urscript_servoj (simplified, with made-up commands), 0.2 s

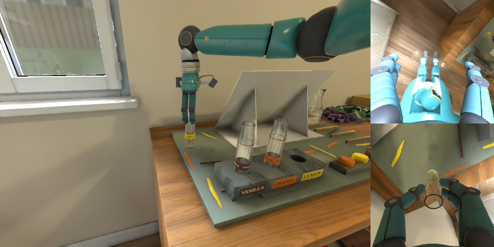R joints 56 69 -39 82 -101 94 76, 498 -425 127, -1 0 -100, -56 83 0, 26, tips 0 -22 145, 12 21 146, -12 22 147. L joints 122 32 -67 72 -69 107 -19, 440 -22 428, 1 0 -100, 0 -100 0, 126, tips 0 75 145, 12 -74 147, -12 -74 147. Torso joints 478. Base. Head -46 21. Camera 173 -67 291, 65 -67 -36, -72 -70 0
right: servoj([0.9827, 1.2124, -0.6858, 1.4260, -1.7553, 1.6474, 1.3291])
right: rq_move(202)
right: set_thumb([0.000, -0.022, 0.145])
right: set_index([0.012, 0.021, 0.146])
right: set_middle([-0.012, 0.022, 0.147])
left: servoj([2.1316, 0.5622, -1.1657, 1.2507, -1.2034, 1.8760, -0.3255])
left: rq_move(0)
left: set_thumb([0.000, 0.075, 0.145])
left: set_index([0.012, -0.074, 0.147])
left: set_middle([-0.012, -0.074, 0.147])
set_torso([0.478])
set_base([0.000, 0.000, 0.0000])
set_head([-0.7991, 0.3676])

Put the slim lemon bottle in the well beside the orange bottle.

right: servoj([0.9820, 1.2229, -0.6809, 1.4384, -1.7476, 1.6538, 1.3335])
right: rq_move(231)
right: set_thumb([0.000, -0.006, 0.139])
right: set_index([0.012, 0.011, 0.143])
right: set_middle([-0.012, 0.008, 0.142])
set_head([-0.7969, 0.3663])
